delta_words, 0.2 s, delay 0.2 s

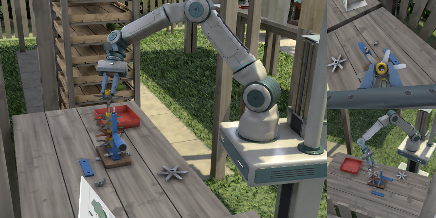R -205 530 1473, -13 71 -69, -98 0 18, 26. Camera 791, 0 38 93, 100 -1 0

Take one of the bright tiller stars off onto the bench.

R left 33 up 19 away 41 cw 3 close 9
